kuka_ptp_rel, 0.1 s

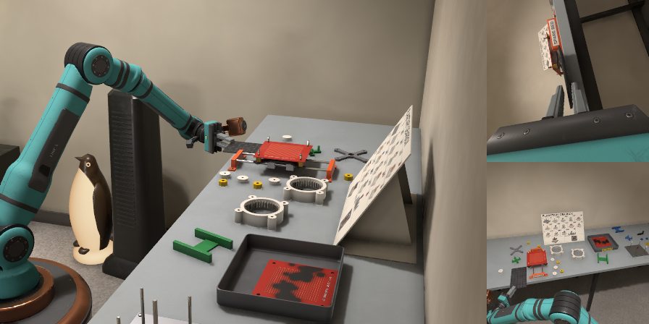R joints -36 31 98 -85 96 40, 814 276 2, 47 -88 0, 0 0 -100, 16. Base. Camera 358 -1676 687, 23 91 -35, 97 -24 2

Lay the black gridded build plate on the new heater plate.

PTP_REL {A1 0.07, A2 -0.12, A3 -0.08, A4 0.32, A5 -0.30, A6 -0.25}
GRIP(0.0)
